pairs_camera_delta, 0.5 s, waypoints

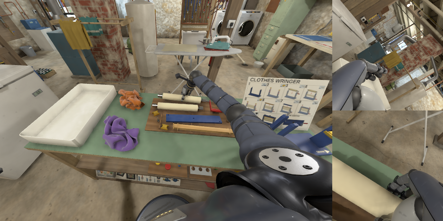R 122 -91 832, -23 84 50, 9 -49 87, 41, tips 17 19 124, 19 76 125, 3 75 125, -13 74 122, -28 74 109. L -465 133 279, 36 -78 52, 93 28 -23, 96, tips 15 12 123, 21 -106 124, 4 -106 125, -13 -107 122, -28 -104 102. Base. Head -26 46. Camera 583, 0 -70 -72

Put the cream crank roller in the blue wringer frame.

R: position x=+12 y=-77 z=-83 rotation rx=+4.0 ry=-1.9 rz=-0.6 grip=-15 thumb thumb_x=+2 thumb_y=+46 thumb_z=-19 index index_x=+1 index_y=-29 index_z=-8 middle middle_x=+1 middle_y=-14 middle_z=-4 ring ring_x=+1 ring_y=-6 ring_z=-1 little little_x=+1 little_y=-3 little_z=+0 | L: position x=-1 y=+2 z=-2 rotation rx=+0.2 ry=+0.0 rz=+0.0 | base forward=+0 left=+0 turn_left=+0.0
